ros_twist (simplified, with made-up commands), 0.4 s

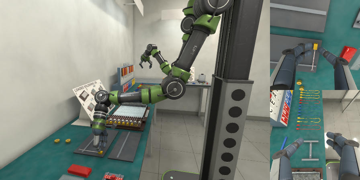R 446 -562 370, -1 -63 -78, -100 -7 7, 62, tips 0 -40 146, 12 39 146, -12 39 147. L 548 348 46, 0 0 -100, -3 100 0, 16, tips 0 17 145, 12 -16 147, -12 -16 146. Base. Camera 258 905 481, 20 -95 -24, -98 -20 0

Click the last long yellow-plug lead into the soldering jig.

right_twist: {linear: {x: 0.000, y: 0.000, z: 0.000}, angular: {x: 0.00, y: 0.00, z: 0.00}}
right_gripper: {position: 0.062}
right_thumb: {thumb_x: 0.000, thumb_y: 0.000, thumb_z: 0.000}
right_index: {index_x: 0.000, index_y: 0.000, index_z: 0.000}
right_middle: {middle_x: 0.000, middle_y: 0.000, middle_z: 0.000}
left_twist: {linear: {x: 0.002, y: -0.006, z: -0.033}, angular: {x: 0.00, y: 0.00, z: 0.02}}
left_gripper: {position: 0.015}
left_thumb: {thumb_x: 0.000, thumb_y: 0.000, thumb_z: 0.000}
left_index: {index_x: 0.000, index_y: 0.000, index_z: 0.000}
left_middle: {middle_x: 0.000, middle_y: 0.000, middle_z: 0.000}
cmd_vel: {linear: {x: 0.000, y: 0.000}, angular: {z: 0.000}}
